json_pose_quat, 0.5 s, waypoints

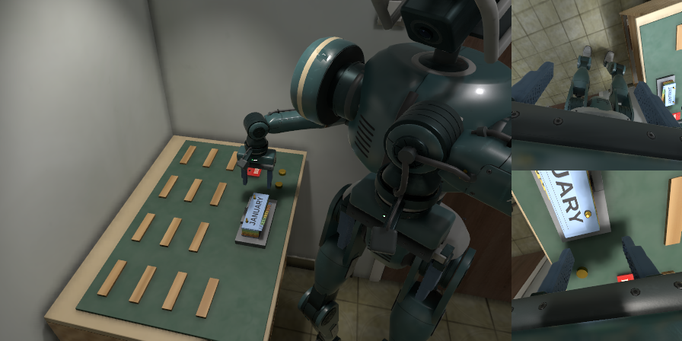R 60 -421 94, 0 1 -100, 52 -85 0, 66. L 339 98 438, 0 0 -100, 0 -100 0, 110. Base. Camera 678 199 862, -54 -55 -64, -70 71 -2
{"right": {"position": [0.060, -0.421, 0.094], "rotation": [0.003, -0.963, -0.270, 0.000], "gripper": 0.066}, "left": {"position": [0.339, 0.098, 0.438], "rotation": [0.000, 1.000, 0.000, 0.000], "gripper": 0.110}, "base": [0.000, 0.000, 0.000]}

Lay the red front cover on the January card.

{"right": {"position": [-0.040, -0.533, 0.054], "rotation": [0.002, -0.963, -0.270, 0.001]}}
